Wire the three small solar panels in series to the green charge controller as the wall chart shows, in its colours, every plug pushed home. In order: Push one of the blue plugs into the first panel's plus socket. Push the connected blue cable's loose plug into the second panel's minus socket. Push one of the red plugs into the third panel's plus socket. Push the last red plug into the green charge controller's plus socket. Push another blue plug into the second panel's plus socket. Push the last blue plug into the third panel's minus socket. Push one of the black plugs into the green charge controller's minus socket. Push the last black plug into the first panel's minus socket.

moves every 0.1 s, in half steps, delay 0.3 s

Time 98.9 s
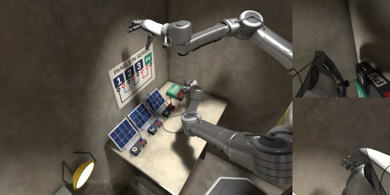C541 R484576451440566545439426529103t509490633i525612635m507613635r489613631e615572448 L560705511440539569424500435000t518461622i519438623m507452568r489454560e545663380

Lt500491496r500500501
Lt500491496
Lt501489496i502509496
Lt501489496
Lt501489496
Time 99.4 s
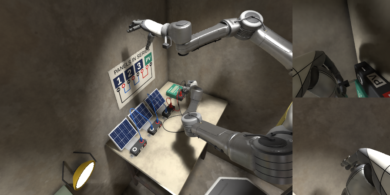C541 R484576451440566545439426529103t509490633i525612635m507613635r489613631e615572448 L560705511440539570424500435000t518461622i519438623m507452567r489453559e545664380

Lt500489496
Lt500489496
L501498497t500489496
L499504498t500489496
L497510499t500489496
L497510499t500490496
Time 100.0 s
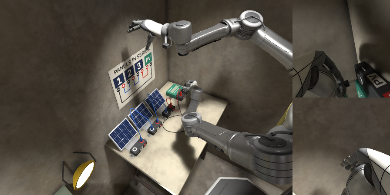C541 R484576451440566545439426529103t509490633i525612635m507613635r489613631e615572448 L560705511440539570424500435000t518461622i520438623m507452567r489453560e545664380

L500508496t500490496
L502508495t500490495
L502506495t500489495
L502506495t500489496
L502506495t500490496
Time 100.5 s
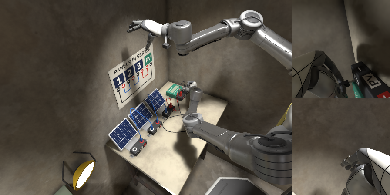C541 R484576451440566545439426529103t509490633i525612635m507613635r489613631e615572448 L559708511440539570424500435000t518461622i520438623m507452567r489453560e548666379

Lt500489495i501511495m500500501
Lt501486494i502513494
Lt501483493i503515493
Lt501481492i503517491
L500502496t503474487i505524485r500501500
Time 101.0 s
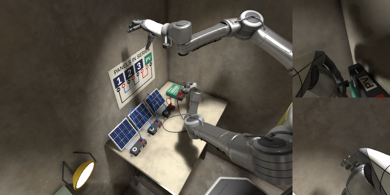C541 R484576451440566545439426529103t509490633i525612635m507613635r489613631e615572448 L560709511440539570424500435000t518461622i519438623m507452567r489453560e549667379

L500504496t504465479i504533474
L499508494t505465478e503500503
L502512495t505464478i507533474e509500505
L503516497t505464478e515504504
L501518497t505464478i508534474e517506503
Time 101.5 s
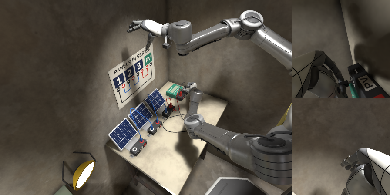C541 R484576451440566545439426529103t509490633i525612635m507613635r489613631e615572448 L560710511440539570424500435000t518461622i520438624m507452568r489454560e549668379

L502520495t505464478e517506503
L502524495t505464477e519508503
L502524495t505464478i508534473e516508502
Lt505464478e510508502
Lt505464478
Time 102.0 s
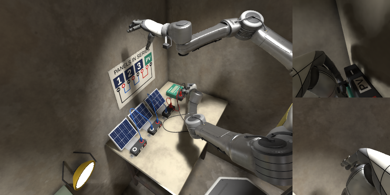C541 R484576451440566545439426528103t509490633i525612635m507613635r489613631e615572448 L560712511440538570424500435000t518460622i519438624m507452568r489454560e551667380

L503510497t505464478
L503508497t505464478e496496502
Lt505464478
Lt505464478
Lt505464478
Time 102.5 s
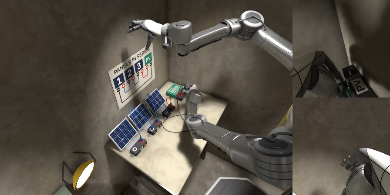C541 R484576451440566545439426529103t509490633i525612635m507613635r489613631e614572448 L560713511440539570424501435000t518460622i519438624m507452568r489454560e551667380

Lt505464478
L503506497t503477489i505523486
L503502497t501496498i501504498
L502498495t500501500i500499500
hold
L507490490i500499500
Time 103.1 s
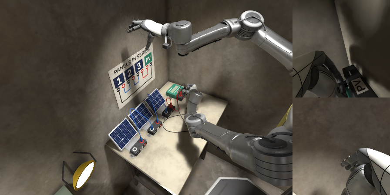C541 R484576451440566545439426529103t509490633i525612635m507613635r489613631e615572448 L560713511440539570424500435000t518460622i519438624m507452568r489454560e551667380

L522478475497498499500t500501500i500499500
L529468463493494494500t499504500i499496500
L526466460485488485500t499507500i499492500m500501505r500502504
L516464467480482478500t499507500i499493500m500501506r500501506
L507462471476480476500m499500506r500501506
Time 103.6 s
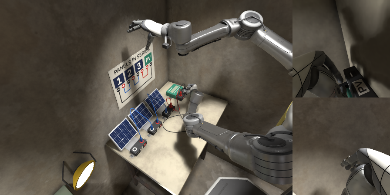C541 R484577451440566545439426529103t509490633i525612635m507613635r489613631e615572448 L561712509440540569424500435002t518462623i519437624m507452568r489454560e546665380

L499460474476480476500m499500506r500501506
L494458476478480475500m500501506r500501505e476436515
L493458475477480473500m500500502e476440511
L489462470479480472500m500500502e476450504
L488468468481482471500
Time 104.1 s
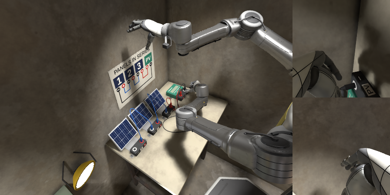C541 R484576451440566545439426529103t509490633i525612635m507613635r489613631e615572448 L565703499441564550436500423013t516470622i518428624m506453577r489456569e534648382

L485474465481482471500
L483482462483480471500
L484490459484480470500
L482496460484480470500
L482500460484482470500
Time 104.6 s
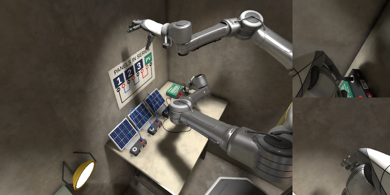C541 R484576451440566545439426529103t509490633i525612635m507613635r489613631e615572448 L562696492452583529448500414013t516470622i518428624m507453580r489456571e528640381

L482504460486482469500
L482506460489482470500
L482506460491480469500
L482506460490480467500
L481508458490482467500
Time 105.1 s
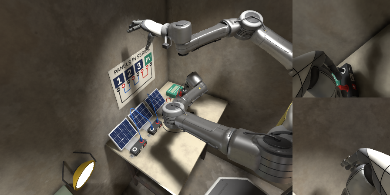C541 R484576451440566545439426529103t509490633i525612635m507613635r489613631e615572448 L558696481474596510464500407013t516470622i518428624m507453580r489456571e519639375

L480508459493482468500
L481510458494482468500e472520456
L481512458496482467500e472522451
L481510458496482467500
L483512457496482467500
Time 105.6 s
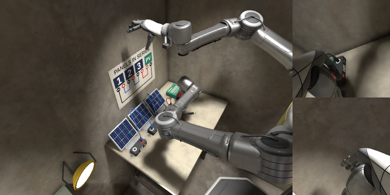C541 R484576451440566545439426529103t509490633i525612635m507613635r489613631e615572448 L553699469505600499482500402013t516470622i518428624m507453580r489456571e509645361

L483514457498480466500
L483516457499482468500
L484516459500484471500
L486514463500490480500
L491514469500494489500
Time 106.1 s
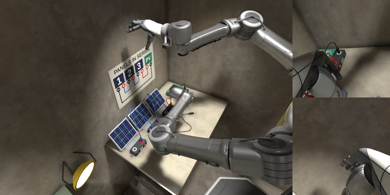C541 R484576451440566545439426529103t509490633i525612635m507613635r489613631e615572448 L549702459532595500498500400013t516470622i518428624m507453580r489456571e504651349

L498506486500498496500
hold
hold
L504498498
L508508499
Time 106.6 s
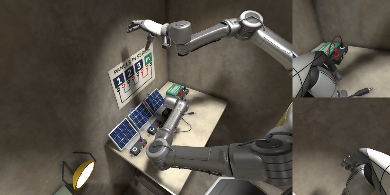C541 R484576451440566545439426529103t509490633i525612635m507613635r489613631e615572448 L546705451547588503507500400013t516470622i518428624m507453580r489456571e501657338

L520530500
L537550503500502500500
L553558507
L563556505501502502500
L558546503
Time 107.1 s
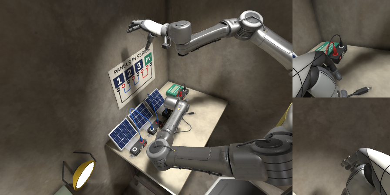C541 R484576451440566545439426529103t509490633i525612635m507613635r489613631e615572448 L548708451547588503506500400013t516470622i518428624m507453580r489456571e502659338

L545534502
L524528500
L510524498
hold
L502504499
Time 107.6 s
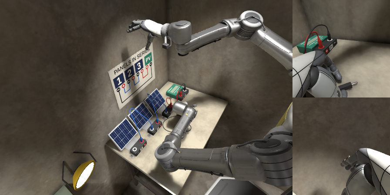C541 R484576451440566545439426529103t509490633i525612635m507613635r489613631e615572448 L561721452546589502505500400013t516470622i518428624m507453580r489456571e511670341

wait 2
Lt500498500i500502500
Lt501496500i501505500
hold
Lt500496501i500504501
Lt501497501i500504501
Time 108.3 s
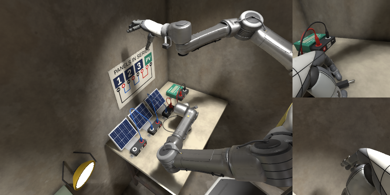C541 R484576451440566545439426529103t509490633i525612635m507613635r489613631e615572448 L562724452546589502505500400013t516470622i518429623m507453580r489456571e512672341

Lt501496501i500504501
Lt501495500i501505500
Lt500498499i500502499
Lt501490496i502511494m500500498r500500499
Lt502482493i503518490m500500496r500500497
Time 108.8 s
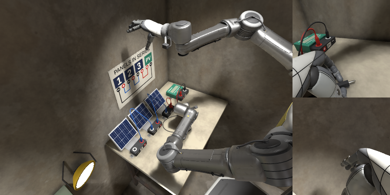C541 R484576451440566545439426529103t509490633i525612635m507613635r489613631e615572448 L562724452546589503505500400003t517464622i519435624m507453580r489456571e512672341

L504496498t502477491i504522488
L504484498t502479492i504520489m500500497r500500497
L512474492500504500500t502480492m500500497r500500497
L533464476500510500500t501482492i503517491m500500497r500500497
L555462456500516500500t501487495i502511494m500500497r500499497e485482491
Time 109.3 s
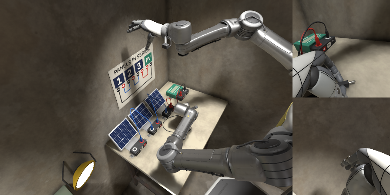C541 R484576451440566545439426529103t509490633i525612635m507613635r489613631e615572448 L562724452546589502505500400000t518462621i519439622m507453576r489456568e512672341

L568466437500522500500t501490496i501509496m500500497r500499497e483484486
L562470422499526498500t501488495i501511494m500500497r500499497e477480477
L534470408499528498500t501485494i502513493m500500497r500499497
L498470402499528498500t502483493i503516492m500499498
L467474401497528499500t502480491i504517490m500499498r500499499
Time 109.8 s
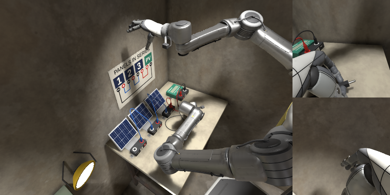C541 R484576451440566545439426529103t509490633i525612635m507613635r489613631e615572448 L574716441546589497492500400000t518462622i519439623m507453571r489455563e509669339

L447474405497530499500t502478490i504519488m500499499
L438476409497530499500t502478490
L434476415499528503500t502477490i504521488
L436478424501526508500t502477490
L439480431506522515500t502477490
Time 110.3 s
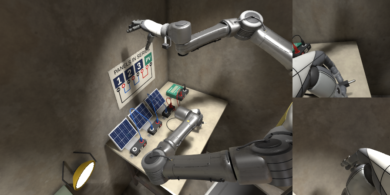C541 R483576451440566545439426529103t509490633i525612635m507613635r489613631e615572448 L566708414544589484465500406000t518461622i519439623m507452568r489454561e494652321

L441482436511512526500t502478489
L441482441515504533500t502478489
L441484445515500535500t502478489
L439486451517500534500t502478489
L435488457518500536500t502478489
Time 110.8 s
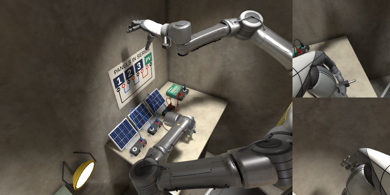C541 R483577451440566545439426529103t509490633i525612635m507613635r489613631e615572448 L550704398528595485452500412000t518461622i520439623m507452568r489454561e489640307

L432488460518502536500t502478489
L432490465518502536500t502478489
L433492466517500534500t502478489
L431492467517500534500t502478489
L430494465518500536500t502478489
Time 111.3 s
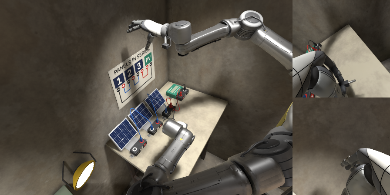C541 R484576451440566545439426529103t509490633i525612635m507613635r489613631e615572448 L530701387497600502452500412000t518461622i520439623m507452568r489454561e489632286

L428494466518500536500t502478489
L429494468518498536500t503478489
L428494471518498536500t503478489
L429496473519500538500t503478489
L426498476519500538500t503478489
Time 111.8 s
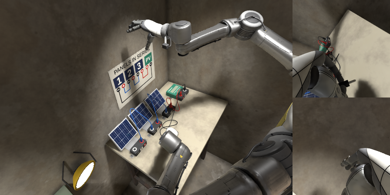C541 R484576451440566545439426529103t509490633i525612635m507613635r489613631e615572448 L507699378464591520452500412000t518461622i520439623m507452568r489454561e495627265

L424500481520500535500t503478489
L423502490520500535500t503478489
L423506499518500536500t503477489
L424510512518500536500t503477489
L426514522521498537500t503478489
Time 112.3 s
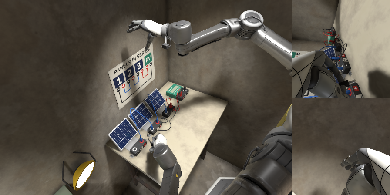C541 R484576451440566545439426529103t509490633i525612635m507613635r489613631e615572448 L486698374438570534452500412000t518461622i520439623m507452568r489454561e503634253

L429516527521498537500t503478489
L437520526516498530500t503477489
L453526523510500517500t503477489
L472526517t503477489
Lt503479490i503520489
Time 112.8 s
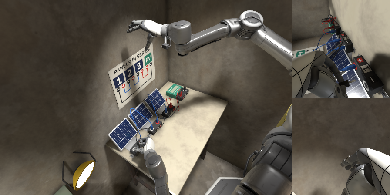C541 R483577451440566545439426529103t509490633i525612635m507613635r489613631e615572448 L466701379421543543452500412000t518461622i520439623m507452568r489454561e513661254

L501502502501498502500t502484493i502515492m500499499r500499499
Lt502490496i501509496
hold
hold
hold
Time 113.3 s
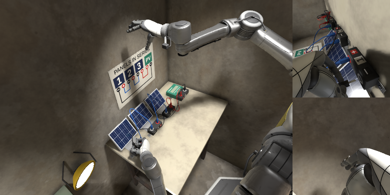C541 R484577451440566545439426529103t509490633i525612635m507613635r489613631e615572448 L462705381419539544452500412000t518461622i520438623m507451567r489453560e515668257

L503496501
L503494501
hold
hold
hold
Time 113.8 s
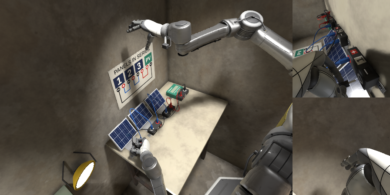C541 R483577451440566545439426529103t509490633i525612635m507613635r489613631e615572448 L462704381419539544452500412001t518461622i519438624m507451567r489453560e515668257

L501506502503502503500
L499516503506500504500
L500518500505500502500t502488495i501510495m500500501
L502510499503500501500t502489496i501509496
L504506500
L505508498
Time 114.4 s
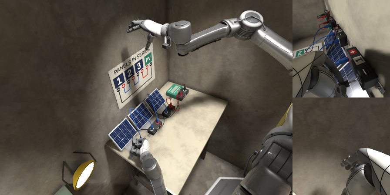C541 R484577451440566545439426529103t509490633i525612635m507613635r489613631e615572448 L461707382419537545452502412001t518461622i519438624m507451567r489453560e519674258

L503508497499500498500
L503508497498500496500
hold
Lt502487494i502511494
Lt503485493i503514493
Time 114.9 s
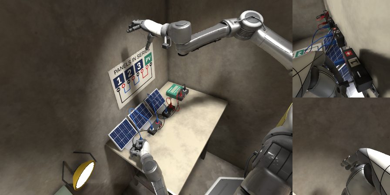C541 R484576451440566545439426529103t509490633i525612635m507613635r489613631e615572448 L461709382419537546452502412000t518461622i519438624m507451568r489453560e520675258

Lt502482492i503516492
Lt503477489i504521488r500501501
L504504498499500498500t505467480i507530477
L504506498t506465479i508531476
L502512499t506463478i508533475
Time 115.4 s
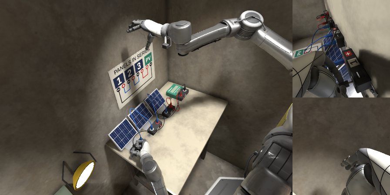C541 R484576451440566545439426529103t509490633i525612635m507613635r489613631e615572448 L462709381419538545452502412000t518461622i519438624m507451568r489453560e520675258

L504518500t506464478
L504520500t505464477
L506522499t505464477
L506526499t505464477
L504526500t505465478i508534473
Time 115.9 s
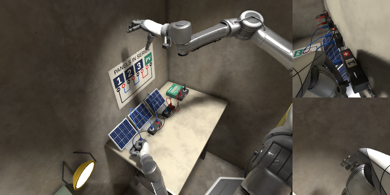C541 R484577451440566545439426529103t509490633i525612635m507613635r489613631e615572448 L461711381419538545452503412000t518460622i519438624m507451568r489454561e521676258

L504522498t505464478
Lt505464478
L504518498t505464478
L504514498t505464478
Lt505464478
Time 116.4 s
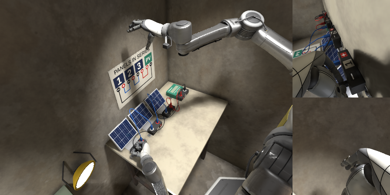C541 R484576451440566545439426529103t509490633i525612635m507613635r489613631e615572448 L461713381419537546452502412000t518460623i519438624m507451568r489454561e522678259

Lt505465478
Lt505465478
Lt505464478
L504512500t503472485i506527482
L504504500t501490496i502510495
L504498498t500501500i500499500
L504496498499500498500
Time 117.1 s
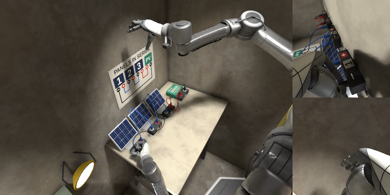C541 R484576451440566545439426529103t509490633i525612635m507613635r489613631e615572448 L461713382419538545452502412000t518460623i519438624m507451568r489454561e522678259

L507494497t500501500i500499500
L528482485t500501500i500499500
L550466474499500498500t500503500i500497500
L560446467493500490500t499506500i499494500m500501504r500501503
L561432464487500480500t499509500i499492500m500502507r500502506
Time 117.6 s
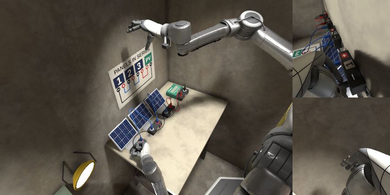C541 R483577451440566545439426529103t509490633i525612635m507613635r489613631e615572448 L462712381420539545452502412002t518462623i519436624m507451568r489454561e521676258

L554426465483500472500t498510500i498490500m500502508r500503507e422326471
L549424467481502467500t498511500i498489500m500500506r500501506e429312488
L545422467480502465500t498511500i499489500m500500505r500500504
L543424468481500467500r500500503
L534436474484500474500m500500502
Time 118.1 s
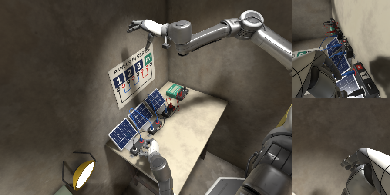C541 R483577451440566545439426529103t509490633i525612635m507613635r489613631e615572448 L478696371429558540452501412020t516474623i517423624m507453576r489457568e508641247

L526452480487500480500
L514474487
L505490496
hold
L502498499500500500500
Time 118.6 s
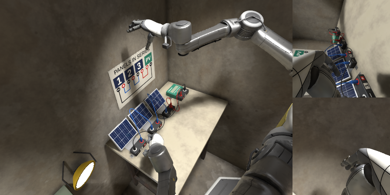C541 R484576451440566545439426529103t509490633i525612635m507613635r489613631e615572448 L486683365443576531452500412031t514482623i516416624m507453580r489457571e504611248

hold
hold
hold
hold
hold
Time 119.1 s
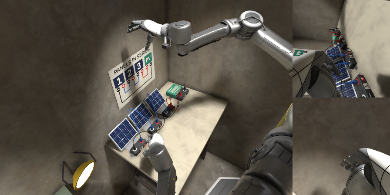C541 R483576451440566545439426529103t509490633i525612635m507613635r489613631e615572448 L486683365443576531452500412031t514482623i516416624m507453580r489457571e505608248

hold
hold
hold
hold
hold
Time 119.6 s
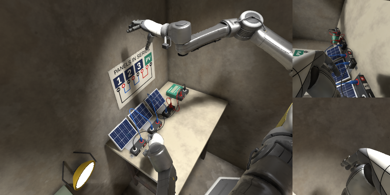C541 R483576451440566545439426529103t509490633i525612635m507613635r489613631e615572448 L486683365443576531452500412031t514482623i516416624m507453580r489457571e505608248

hold
hold
hold
hold
hold
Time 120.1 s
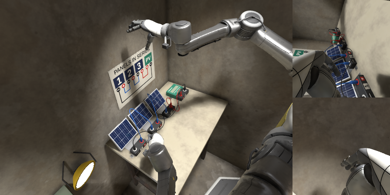C541 R484576451440566545439426529103t509490633i525612635m507613635r489613631e615572448 L486683365443576531452500412031t514482623i516416624m507453580r489457571e505608248

done
